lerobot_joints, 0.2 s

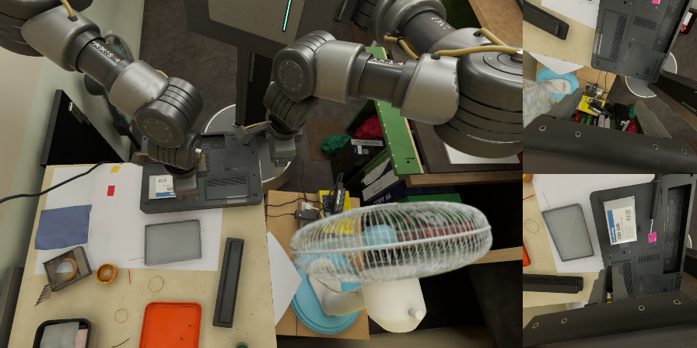R joints 104 0 -111 93 -69 13 64, 499 -16 874, 0 0 -100, -88 -48 0, 10. L joints 115 21 -107 137 -68 10 139, 371 148 927, 0 -1 -100, -91 -42 0, 92. Torso joints 664. Base. Camera 681 157 1529, -38 -3 -92, -32 94 10
{"right_j1.pos": 104.4, "right_j2.pos": 0.5, "right_j3.pos": -110.7, "right_j4.pos": 92.9, "right_j5.pos": -68.9, "right_j6.pos": 13.4, "right_j7.pos": 63.7, "right_grip.pos": 9, "left_j1.pos": 114.7, "left_j2.pos": 21.3, "left_j3.pos": -107.4, "left_j4.pos": 136.8, "left_j5.pos": -67.5, "left_j6.pos": 9.9, "left_j7.pos": 138.8, "left_grip.pos": 84, "t1.pos": 663.9, "forward.pos": 0.0, "left.pos": 0.0, "turn_left.pos": 0.0}

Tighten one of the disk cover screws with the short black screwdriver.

{"right_j1.pos": 106.0, "right_j2.pos": -0.1, "right_j3.pos": -113.1, "right_j4.pos": 93.2, "right_j5.pos": -66.2, "right_j6.pos": 14.7, "right_j7.pos": 47.4, "right_grip.pos": 0, "left_j1.pos": 114.6, "left_j2.pos": 21.3, "left_j3.pos": -107.4, "left_j4.pos": 136.7, "left_j5.pos": -67.5, "left_j6.pos": 9.8, "left_j7.pos": 138.8, "left_grip.pos": 84, "t1.pos": 664.2, "forward.pos": 0.1, "left.pos": 0.0, "turn_left.pos": 0.0}
